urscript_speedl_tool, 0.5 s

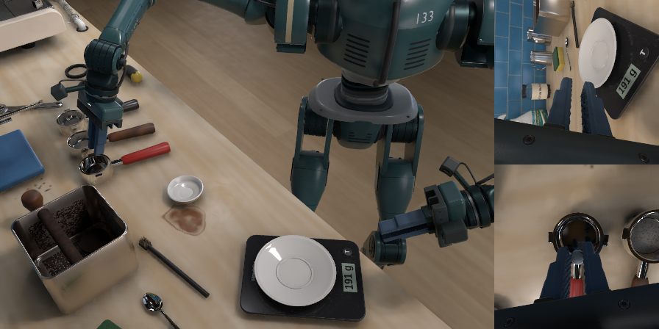R -344 669 752, -25 94 -23, -67 0 74, 15. L 229 612 467, -93 37 -5, 37 93 1, 12. Camera 750, -1 70 72, 100 1 0

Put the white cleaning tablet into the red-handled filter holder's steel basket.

speedl(in_tool([-0.002, 0.004, 0.011, -0.01, 0.01, 0.00]), a=5) # right
rq_move(228) # right
speedl(in_tool([0.000, 0.000, 0.000, 0.00, 0.00, 0.00]), a=5) # left
rq_move(226) # left
